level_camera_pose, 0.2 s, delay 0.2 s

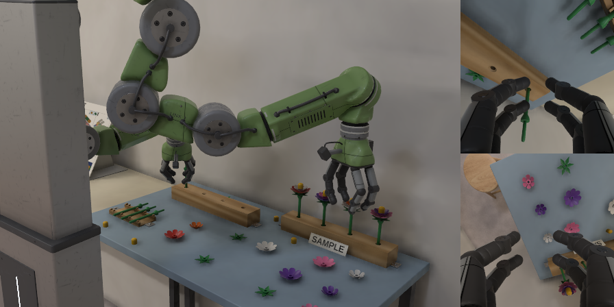R 268 439 1096, 0 100 0, -50 0 87, 43, tips 18 -30 147, 18 29 146, -18 29 146, -18 -29 146. L -160 568 1622, 0 91 42, -100 0 -1, 19, tips 18 18 147, 18 -18 147, -18 -18 147, -18 18 147. Base. Camera 1453, 0 29 96, 100 -1 0
R567610524500600500450500587043t500500500i500500500m500500500r500500500 L460642655500591542400500499019t500500500i500500500m500500500r500500500 B500500500

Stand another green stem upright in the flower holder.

Ri500500499m500500499r500499499 L448643649501600503403500523019t500499500i500501500
